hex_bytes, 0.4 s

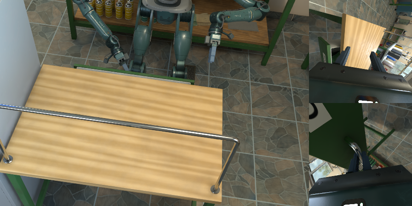R -37 1514 1367, 50 47 -73, 6 82 57, 12. L 371 1262 1262, -10 65 -76, -7 -76 -64, 60. Base. Camera 2210, 6 79 61, 100 -7 0

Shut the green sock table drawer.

8847658B6800800800FFF80080080080080080073B800800800
